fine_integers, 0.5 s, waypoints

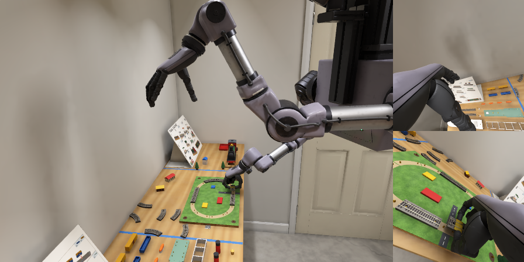R 282 -473 891, 0 0 -100, 86 -51 0, 10, tips 15 28 108, 22 62 109, 5 44 65, -12 42 57, -28 39 52. L 623 -32 1484, 0 0 -100, -100 0 0, 96, tips 15 12 123, 26 -105 124, 5 -106 125, -16 -106 122, -40 -102 103. Base. Camera 711 644 1606, -21 -93 -30, -97 23 -5
28246,-47286,89089,27235,15581,22,1037,1488,2752,10790,2224,6183,10909,500,4394,6482,-1165,4186,5714,-2752,3915,5188,62299,-3195,148440,-22202,22208,-27,9600,1501,1197,12309,2592,-10542,12444,500,-10618,12530,-1611,-10632,12169,-3972,-10202,10319,0,0,0

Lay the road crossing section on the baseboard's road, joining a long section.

28273,-47428,89143,27230,15580,14,653,1539,2961,10714,2129,5820,10758,500,4395,6473,-1149,4149,5747,-2710,3843,5252,62310,-3273,148450,-22206,22207,-25,9600,1500,1195,12310,2591,-10540,12445,500,-10616,12531,-1612,-10632,12169,-3972,-10201,10319,-241,734,-4
